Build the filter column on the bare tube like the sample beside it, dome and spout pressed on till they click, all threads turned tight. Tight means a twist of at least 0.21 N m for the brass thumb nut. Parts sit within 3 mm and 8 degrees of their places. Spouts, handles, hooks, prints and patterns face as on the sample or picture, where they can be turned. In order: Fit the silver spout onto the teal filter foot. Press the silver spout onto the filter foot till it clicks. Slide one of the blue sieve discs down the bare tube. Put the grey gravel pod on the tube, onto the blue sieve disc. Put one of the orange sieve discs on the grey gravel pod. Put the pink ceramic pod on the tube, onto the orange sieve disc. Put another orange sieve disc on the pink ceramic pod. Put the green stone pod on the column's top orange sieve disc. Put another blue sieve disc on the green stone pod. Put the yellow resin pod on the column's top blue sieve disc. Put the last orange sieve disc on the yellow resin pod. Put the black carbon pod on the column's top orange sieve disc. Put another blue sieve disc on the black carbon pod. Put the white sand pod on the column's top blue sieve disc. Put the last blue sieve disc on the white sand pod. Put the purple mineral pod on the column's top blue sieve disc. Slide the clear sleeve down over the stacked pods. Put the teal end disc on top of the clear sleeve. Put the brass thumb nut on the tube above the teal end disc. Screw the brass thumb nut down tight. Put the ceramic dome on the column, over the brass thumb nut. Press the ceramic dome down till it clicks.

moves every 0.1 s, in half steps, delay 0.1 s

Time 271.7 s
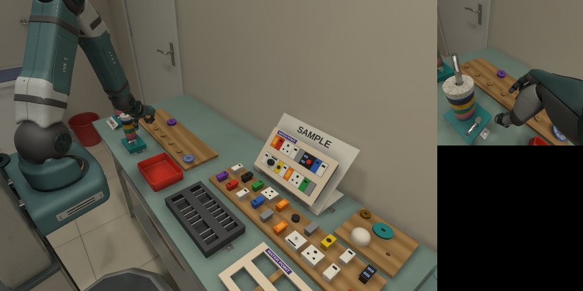C534 R420642497472592528570500572037t515511625i515583626m506543574e408513429

R591534451500524500500
R594534450501526498500
R594534450501526498500
R593532451500526500500
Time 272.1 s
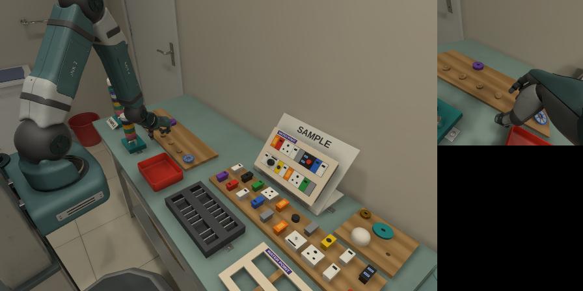C534 R438650487477592532581500558037t515510625i515583626m506543574e419517431

R591532451498526499500
R590534448498524499500
R585534451501524498500
R565530464501518498500
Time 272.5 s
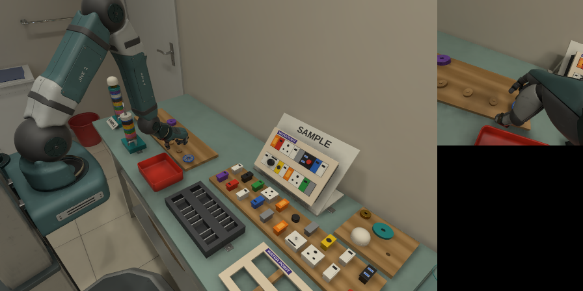C534 R456657477483592535591500542037t515510625i515583626m506543574e431523431

R541526477500510500500
R520516486498504499500
hold
hold
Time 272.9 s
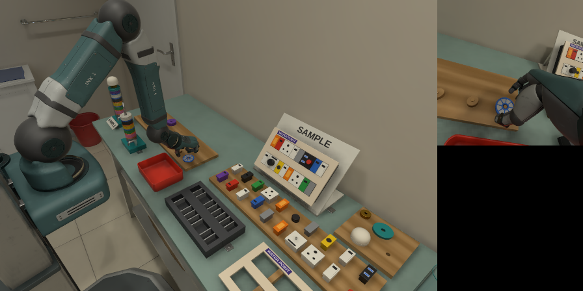C534 R465662472487592536594500534037t515510625i515583626m506543574e438528430

hold
R502512501
R502524501
R500528500t500504500i500496500m500500499
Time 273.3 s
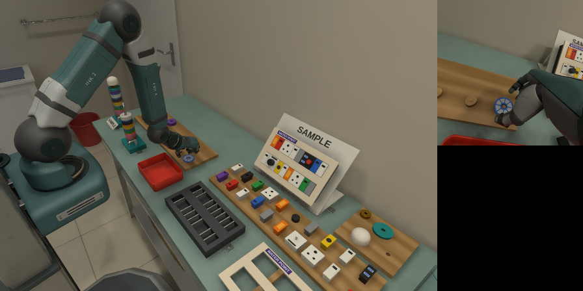C534 R466663472487592536594500534037t515510625i515583626m506543574e439528431

R500524500t500503500i500497500m500500501
R499514497t500504500i500496500m500500499
Rt500499500i500499500m500500501
R500500500t500500499i500501500
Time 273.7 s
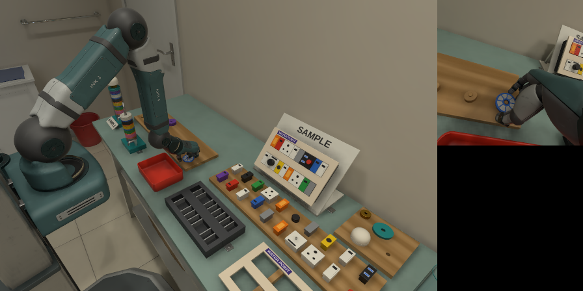C534 R466668472487592536594500534033t515513625i515580626m506543574e441533433

Rt500504500i500495500
hold
Rt500505500
Rt500502500
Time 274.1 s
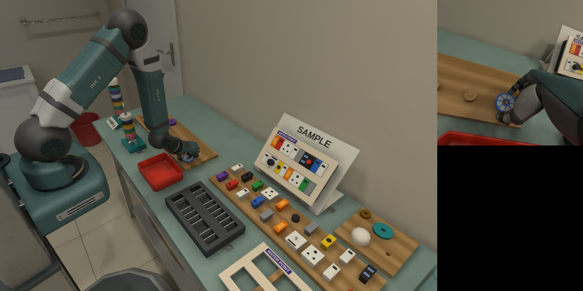C534 R466668472487592536594500534029t515516624i515576626m506543574e441533433

Rt500506499i500494499m500500497
hold
Rt500507499i501492499m500500497
Rm500500497
Rm500500497
Rm500500497
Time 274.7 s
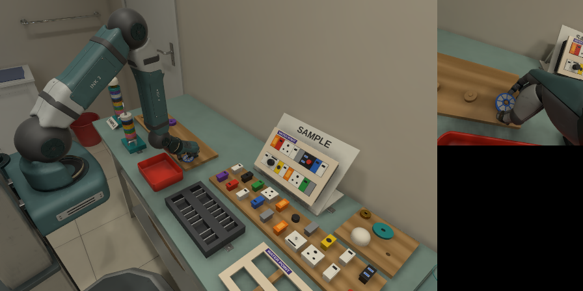C534 R466668472487592536594500534028t515516624i515575625m506543571e441533433

hold
R500498500m500500497
R500490500
R497478501
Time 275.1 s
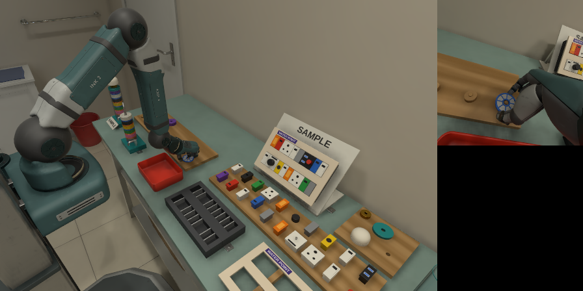C534 R466667472487592536594500534028t515516624i515575625m506543567e441533433

R479462509500496500500m500501498
R457448523500488500500
R437438536500482500500
R423436541500478500500
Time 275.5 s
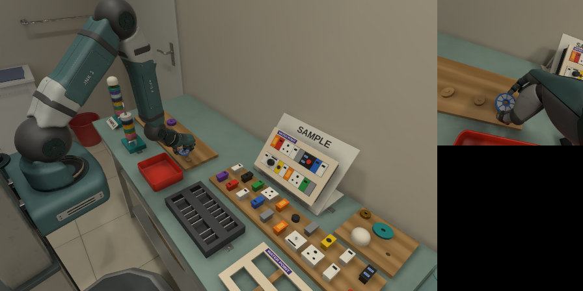C534 R458657476484592535591500541028t515516624i515575625m506544564e432523430

R417434546500476500500
R414434547500476500500
R415432549499476502500
R416432548499476502500
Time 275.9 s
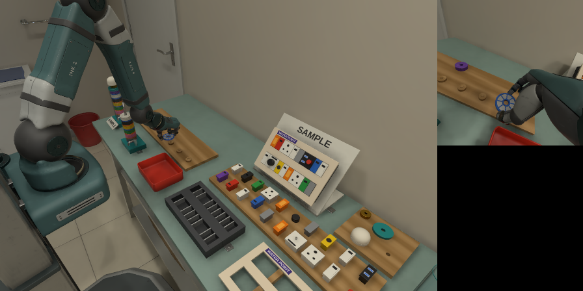C534 R444645484479592533584500554028t515516624i515575625m506544564e421515427

R416430548502476501500
R417428546502476501500
R417428546499478502500
R417428546499478502500
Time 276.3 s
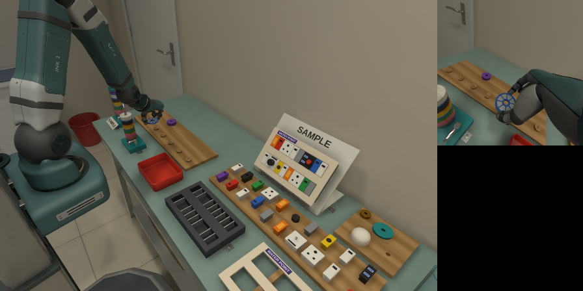C534 R428631493475592529574499567028t515516624i515575625m506544564e408507418

R414430547500478500500
R412436548502478501500
R406452550502476501500
R406470552500478500500
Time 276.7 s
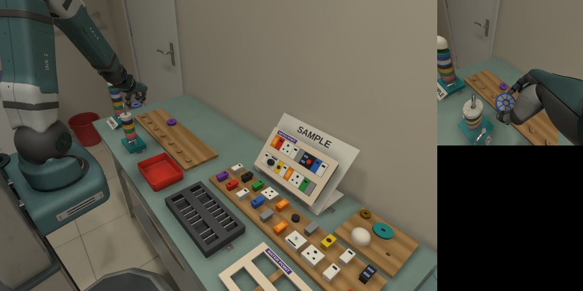C534 R410617503470592524562500578028t515516624i515575625m506544564e400503410

R422492543499482502500
R445504528499488502500
R470508512
R488502504502498501500
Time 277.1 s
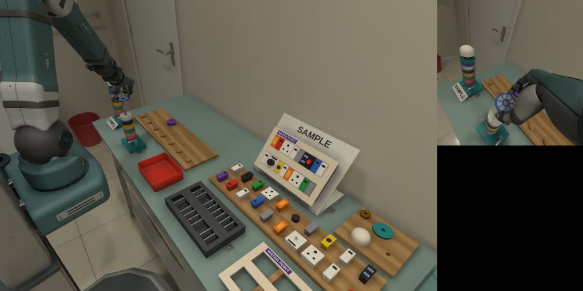C534 R396615510467592520553500585028t515516624i515575625m506544564e397504413

hold
R498500499
R498502499
R500508500
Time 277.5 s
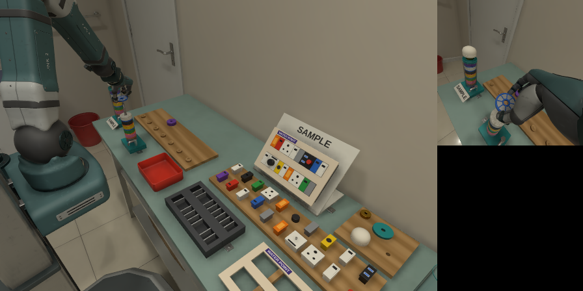C534 R396615510467592521553500585028t515516624i515575625m506544564e396504414

R500516500
R501532503
R499546502
R500556500
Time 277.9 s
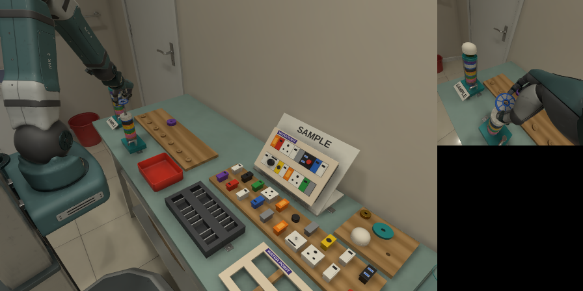C534 R396620511467592521553500585028t515516624i515575625m506544564e397505416

R501560498
R502554501t501507499
R502544501t501506499i500495499
R500526500t500502500i500498500
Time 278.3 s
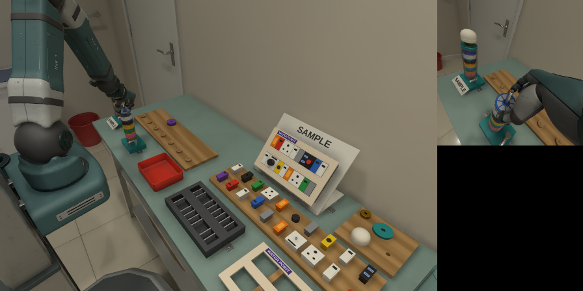C534 R396632511467592521553500585028t515516624i515575625m506544564e397510426

Rt500499500i500501500
Rt500497500i501503500
Rt500496500i500504500
Rt500496500
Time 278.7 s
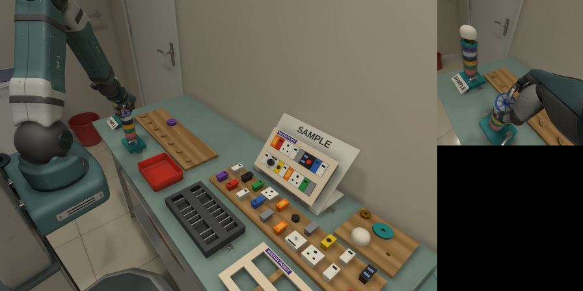C534 R396634511467592521553500585032t515514624i516578626m506544564e398511428

Rt500498500i500503500m500499504
Rm500500506
Ri500501500m500500506
Rm500500505
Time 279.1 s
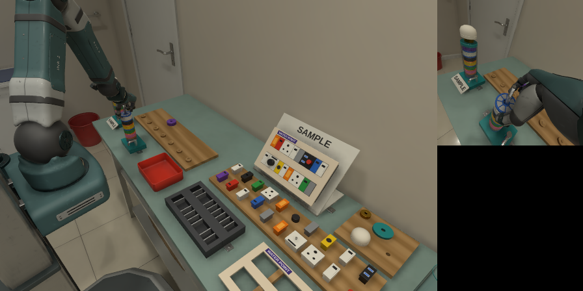C534 R396634511467592521553500585036t515512624i515581626m506544570e398511428

Rm500500504
hold
Rt500501500
Rt500499500i500502500
R500492500
R504482500
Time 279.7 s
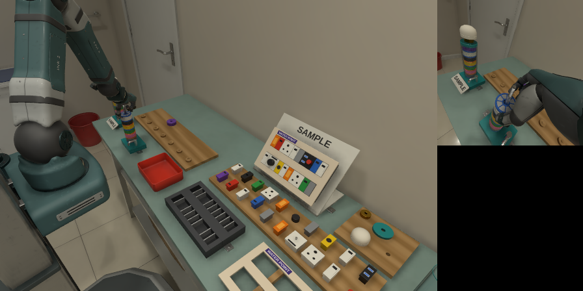C534 R396634511467592521553500585036t515512624i515582626m506544574e398511428

R527474502500506500500
R555474508500512500500
R581490524500516500500
R594508539500518500500
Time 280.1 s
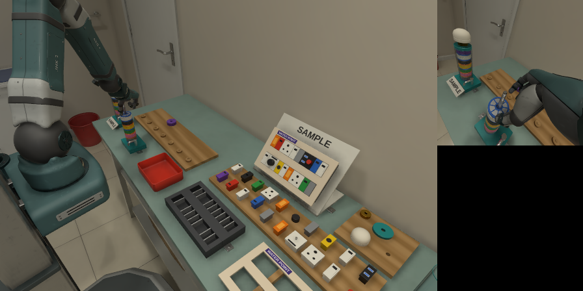C534 R401630511468592522556500583037t515511624i515583626m506544574e399509425

R588532556500516500500
R575550569500512500500
R559564576500508500500
R552570579500506500500
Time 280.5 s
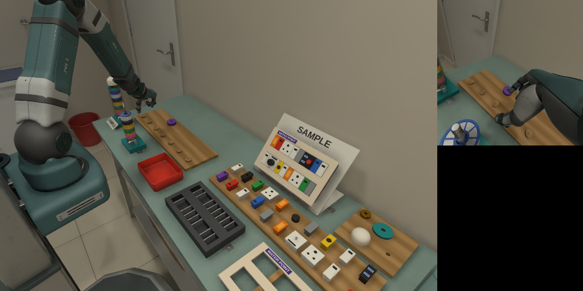C534 R418635522470592525565500576037t515511624i515583626m506544574e406516434

R547572580501504498500
R548574578503504499500
R551572575503506499500
R553568569
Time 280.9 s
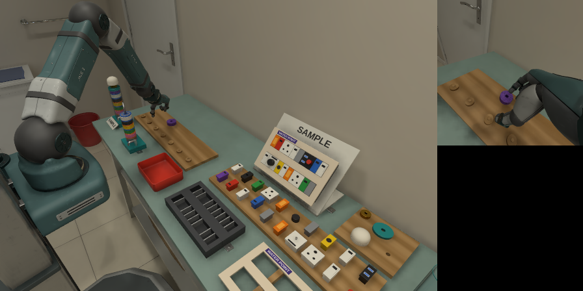C534 R428649539471592526567501574037t515511624i515583626m506544574e412533449

R545556551500504500500
R531540531502504501500
R517520513
R507508503
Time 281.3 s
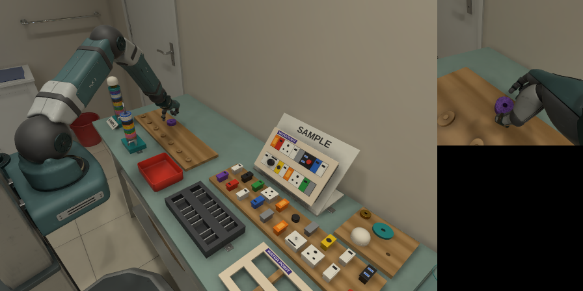C534 R437662550472592527570501571037t515511624i515583626m506544574e417549457

hold
hold
R500512500
R500526500t500501500
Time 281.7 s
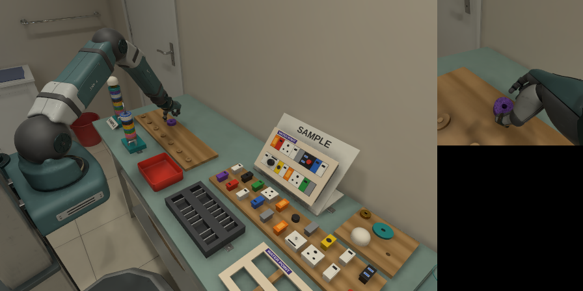C534 R438662550472592527570500571037t515511624i515583626m506544574e417549457

R500532500t500505500i500496500
R500526500t500502500i500497500
R501514498t500504500i500496500
Rt500499500i500499500
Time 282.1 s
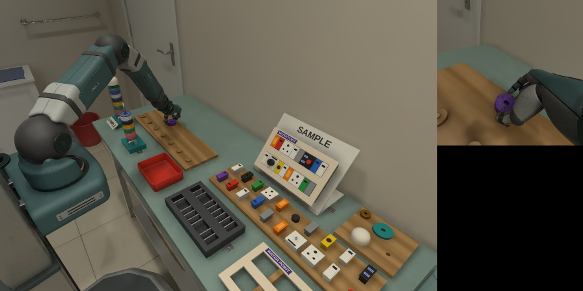C534 R438668550472592527570500571033t515514624i515580626m506544574e418553459

Rt500499500i500501500
Rt500504500i500495500
hold
R500500500
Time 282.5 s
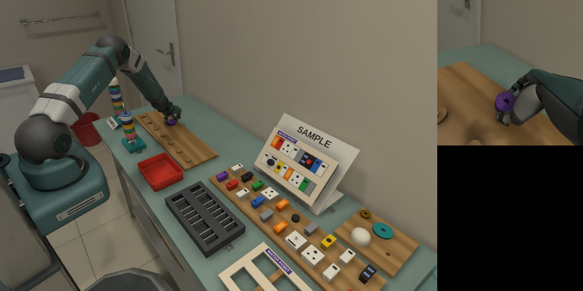C534 R438668550472592527570500571030t515515624i515578626m506544574e418553459

Rt500502500
Rt500506499i500494499m500500498
Rt501508499i501492499m500500497
Rt501509499i501491499m500500497
Rm500500497
Rt500508499m500500497
Rm500500497
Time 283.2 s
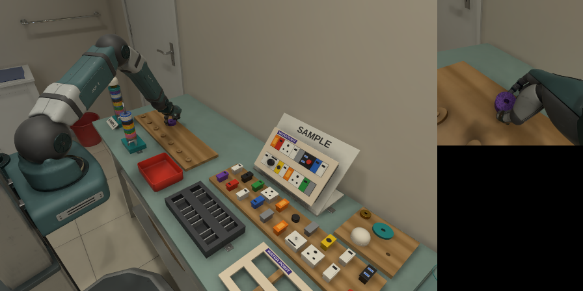C534 R438668550472592527570500571028t515517624i515576626m506544570e418553459

hold
R500498500m500500497
R500492500
R499482497
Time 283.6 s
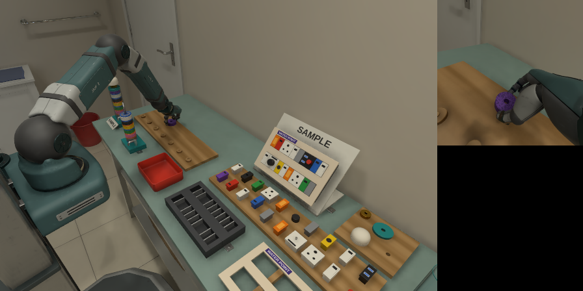C534 R438668550472592527570500571028t515517624i515576626m506544566e418553459

R488460487500498500500m500500497
R474440473500496500500
R460426459500494500500
R449422449500494500500
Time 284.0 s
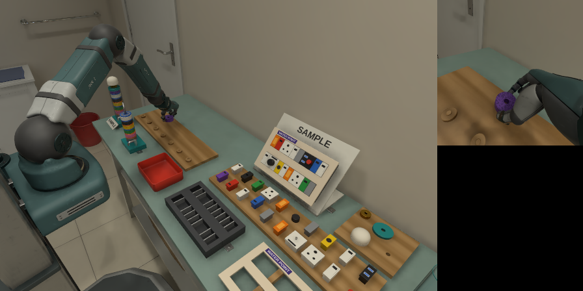C534 R434659546472592527569500572028t515517624i515576626m506544563e416546456

R445420447500492500500
R445418447498492499500
R444416449497492501500
R446414450497494501500
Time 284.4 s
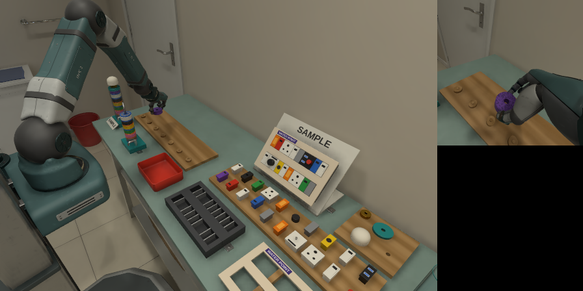C534 R423642536471592526565499576028t515517624i515576626m506544563e410528446

R447410453499492502500
R447410453500492500500
R447414453500492500500
R442420450497490501500
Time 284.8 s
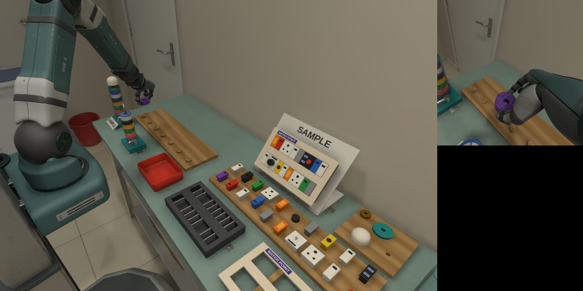C534 R413624526470592525562499579028t515517624i515576626m506544563e404514431

R434436443497488501500
R429456439498486499500
R440484450500488500500
R456502464500492500500
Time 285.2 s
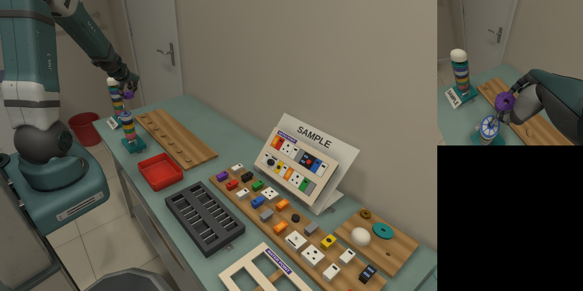C534 R399612513468592522554499584028t515517624i515576626m506544563e397504413

R477508483
hold
R496500500
hold
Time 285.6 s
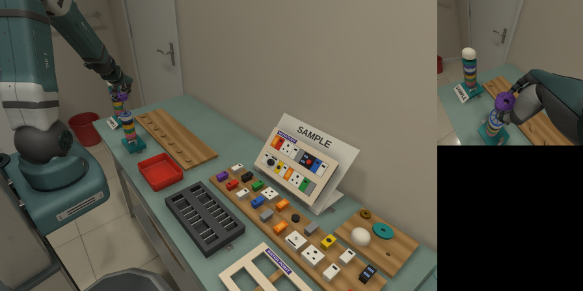C534 R396613510467592521553500585028t515517624i515576626m506544563e396503412

hold
R500500500500500500500
R500504500
R500512500
R500524500
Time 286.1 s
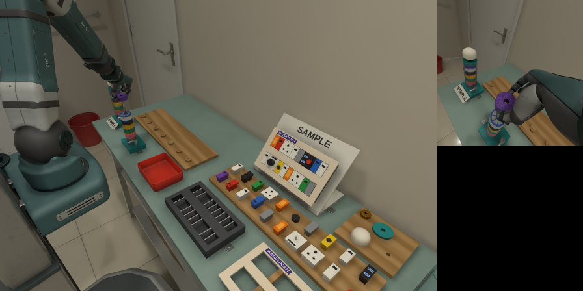C534 R396614511467592521553500585028t515517624i515576626m506544563e396503412

R501536498
R501548498
R500554500
R500554500
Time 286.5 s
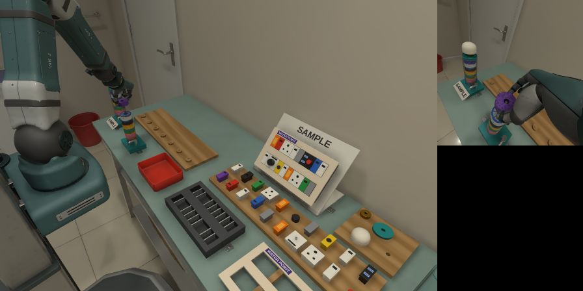C534 R396621510467592521553500585028t515517624i515576626m506544563e397506418

R500546500
R501532498t500504500i500496500
Rt501500500i500500501
R502504501t500498500i500502500
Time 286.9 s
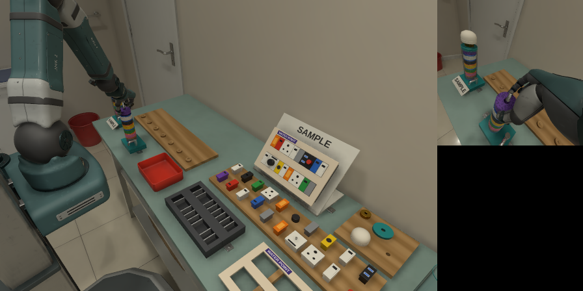C534 R396630511467592520553500585028t515517624i515576626m506544563e397509425

Rt500496500i500504500
R500500500t500496500i500504499
Rm500500501
Rt500499500m500499506
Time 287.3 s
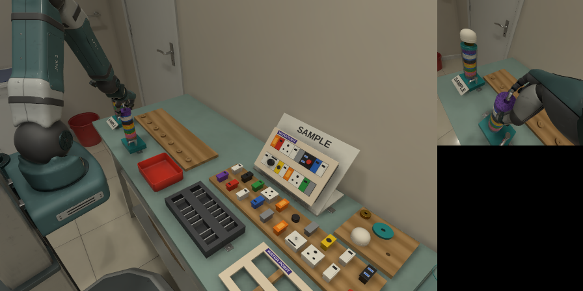C534 R396631511467592521553500585034t515513624i515580626m506544563e397510426

Rm500498507
Rm500499507
Rm500501506
hold
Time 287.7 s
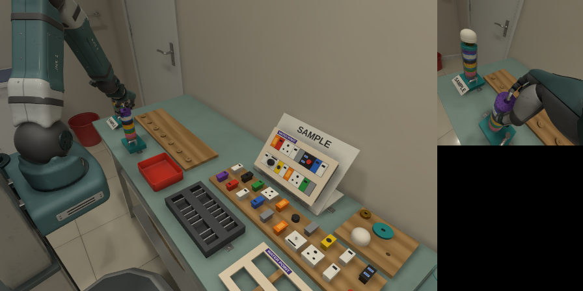C534 R396631511467592521553500585035t515512624i515581625m506542570e397510426

hold
R500492500t500493500i500507500
R503482497
R520480486500504500500
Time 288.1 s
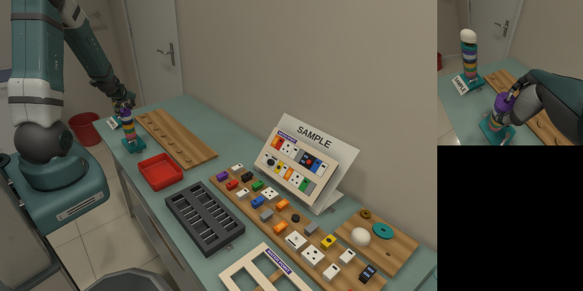C534 R396630511467592521553500585037t515511624i515583625m506544574e397509425

R540484472500510500500t500498500
R564490454500516500500
R583494444500522500500
R592498436500524500500
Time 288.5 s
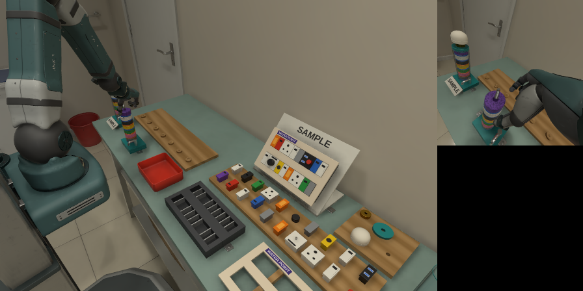C534 R405627504469592524559500580046t515505624i515588625m506544574e400506418

R595500435498526499500
R595502435498526499500
R597502436500528500500
R597504434500528500500
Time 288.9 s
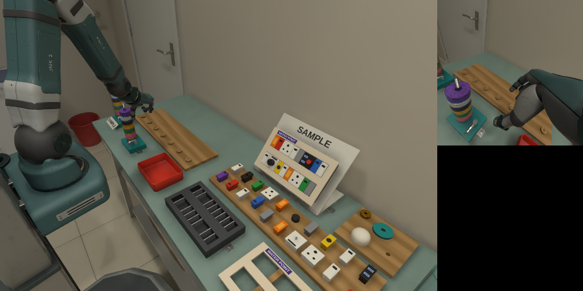C534 R422627492473592528572500570046t515505624i515588625m506544574e404504412

R597504434500530500500
R597504434498530499500
R597506434498530499500
R598508432499530497500
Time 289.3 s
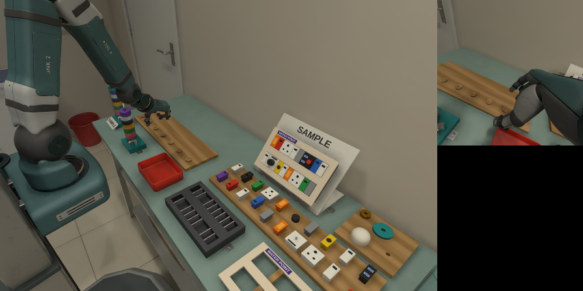C534 R440627479479592533584500554046t515505624i515588625m506544574e408503407

R598508432501530498500
R597510434501530498500
R593512434498530499500
R575510447498524499500
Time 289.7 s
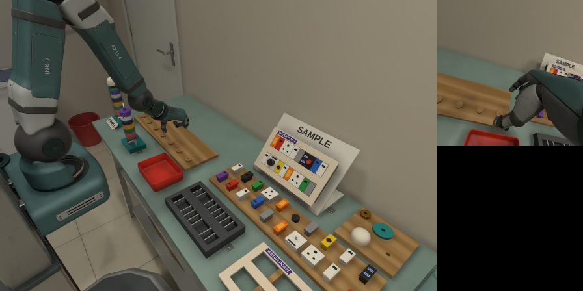C534 R459629466487592537594500535046t515505624i515588625m506544574e414503405

R553506462498516499500
R529504479
hold
hold
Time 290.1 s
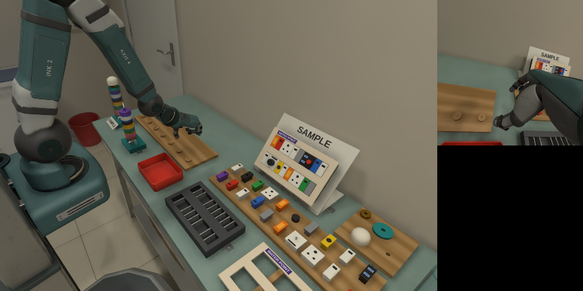C534 R470630459491592538597500523046t515505624i515588625m506544574e418504404

hold
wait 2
B500500502
B499500508
B498500518
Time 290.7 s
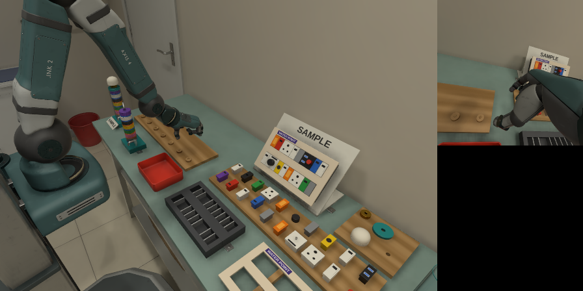C534 R470631459491592537597500523046t515505624i515588625m506544574e418504404

B497500528
B496500537
R499500502 B494500545
B493500554
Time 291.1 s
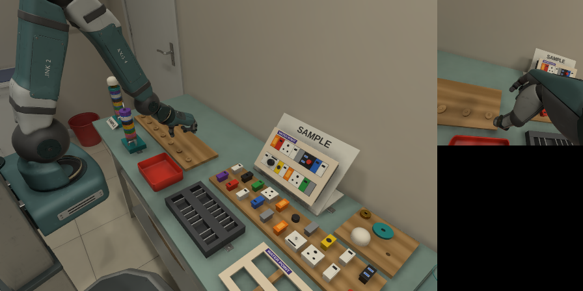C534 R463631464488592537595500530046t515505624i515588625m506544574e415504405

R498500499 B492500562
R498500499 B492500568
B492499573
B491499577
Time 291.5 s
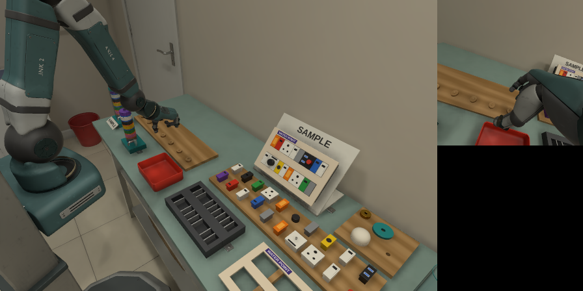C534 R444631474482592534589500546046t515505624i515588625m506544574e407504408

B490499581
B490499584
B490499586
B490499585
